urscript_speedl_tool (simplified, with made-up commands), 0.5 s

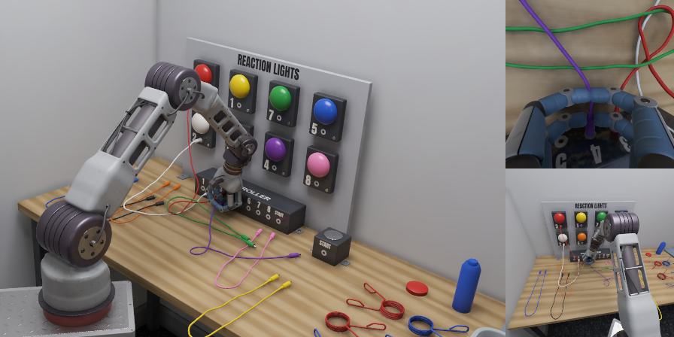R -41 871 1724, -21 96 17, -76 -27 59, 0, tips 19 -4 128, 18 6 128, -18 11 128, -18 -10 128. Base. Camera 893, 3 39 92, 100 -8 0

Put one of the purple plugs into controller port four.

speedl(in_tool([-0.003, -0.001, 0.000, 0.00, 0.00, 0.00]), a=5)
rq_move(255)
set_thumb([0.000, 0.000, 0.000])
set_index([0.000, 0.000, 0.000])
set_middle([0.000, 0.000, 0.000])
set_ring([0.000, 0.003, 0.001])
set_base([0.000, 0.000, 0.000])
